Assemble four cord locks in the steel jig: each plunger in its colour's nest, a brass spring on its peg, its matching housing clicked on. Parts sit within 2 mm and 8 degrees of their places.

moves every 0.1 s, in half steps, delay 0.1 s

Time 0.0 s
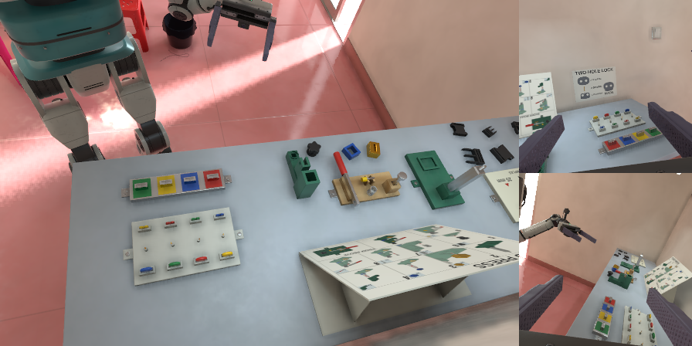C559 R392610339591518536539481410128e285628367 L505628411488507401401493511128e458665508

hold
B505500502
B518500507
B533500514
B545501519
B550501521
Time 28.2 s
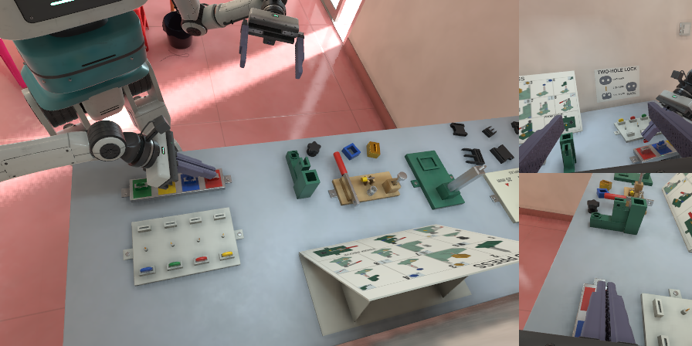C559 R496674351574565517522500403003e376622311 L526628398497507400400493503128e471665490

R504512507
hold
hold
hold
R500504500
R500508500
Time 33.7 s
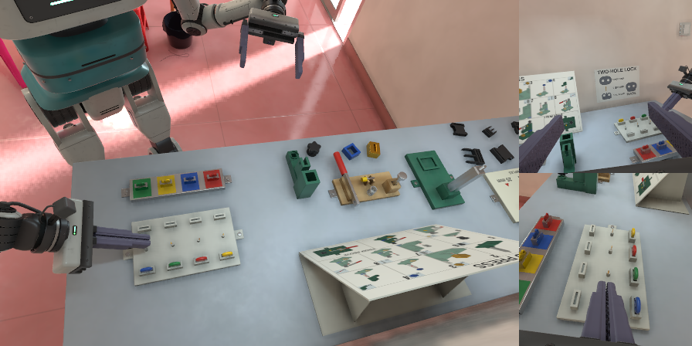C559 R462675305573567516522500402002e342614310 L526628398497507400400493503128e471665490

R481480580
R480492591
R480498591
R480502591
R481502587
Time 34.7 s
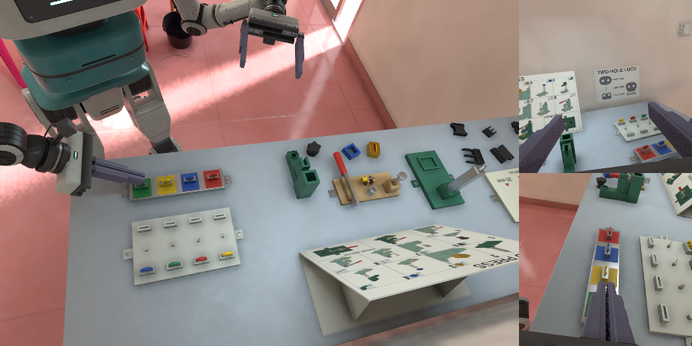C559 R454673342573567516522500402002e333613312 L526628398497507400400493503128e471665490

hold
hold
R500504500
R500508500
hold
R500502500
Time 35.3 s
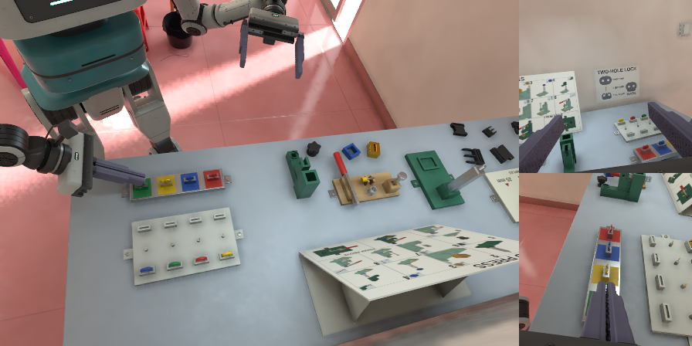C559 R454675342572567516522500402002e334614313 L526628398497507400400493503128e471665490

hold
hold
R500502500
R500504500
R500506500
hold
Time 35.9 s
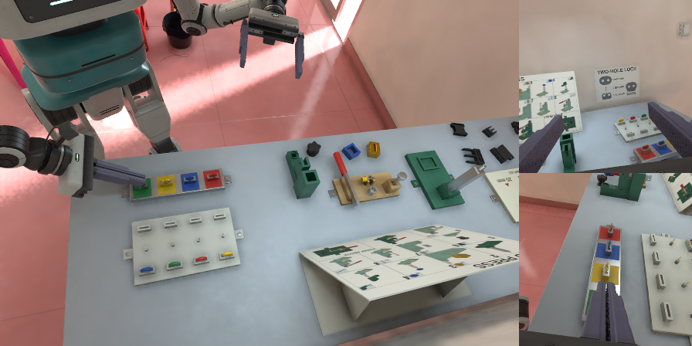C559 R454676342572567516522500402002e334614313 L526628398497507400400493503128e471665490

R500504500
hold
hold
R500500500
hold
hold
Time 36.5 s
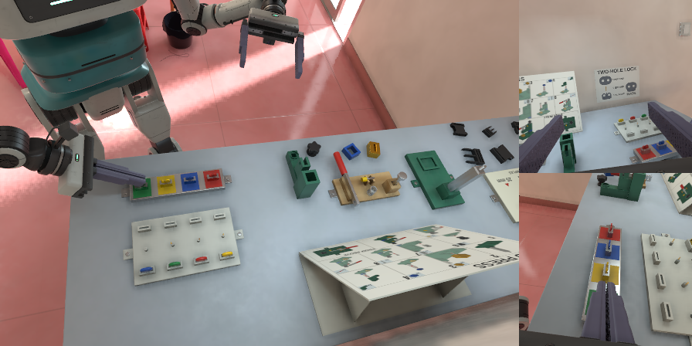C559 R454676342573567516522500402002e333614313 L526628398497507400400493503128e471665490

hold
R500500500500500500511
hold
hold
hold
hold
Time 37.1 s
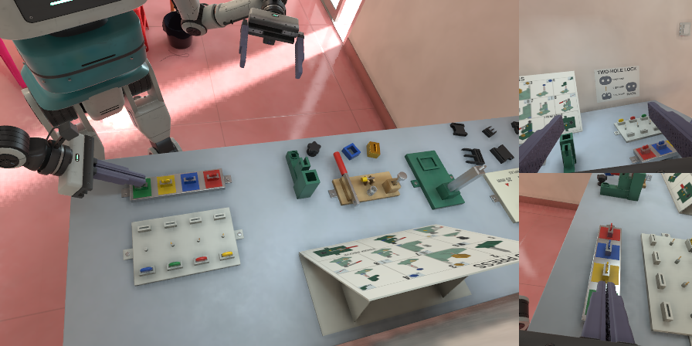C559 R454676342572567516522500402003e334614313 L526628398497507400400493503128e471665490

hold
R502496499
R501488498
R507482488
R520482467
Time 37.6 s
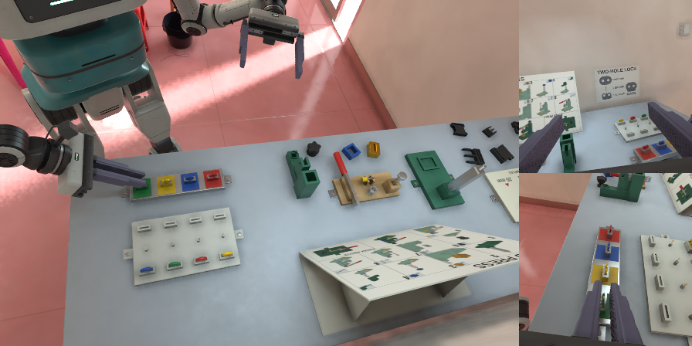C559 R454674342572567516522500402013e334614313 L526628398497507400400493503128e471665490

R535484446
R547490431
R552496419
R553500416501500498500
R554504418e549502488
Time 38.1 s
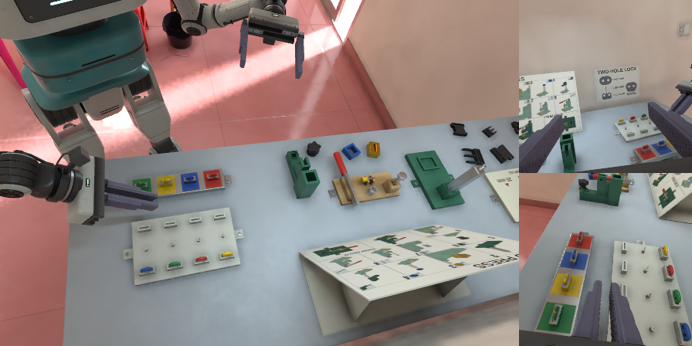C559 R465671324572567517522500403013e342612309 L526628398497507400400493503128e471665490

R550514421
R543524432
R525538457
R511540480
R502528493
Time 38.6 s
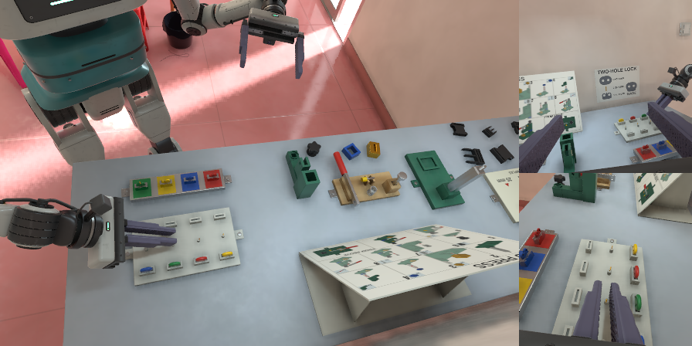C559 R476678307573566518523501403013e354616308 L526628398497507400400493503128e471665490

R499514498499500498500
hold
hold
R500500500
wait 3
R498500499
hold
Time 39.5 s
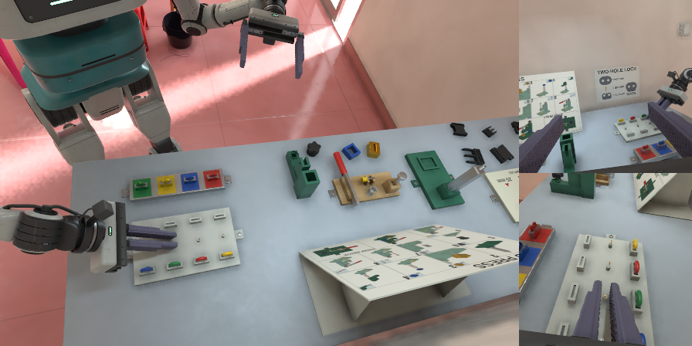C559 R477680307573566517523500403013e355618308 L526628398497507400400493503128e471665490

hold
hold
R500500500500500500494
hold
hold
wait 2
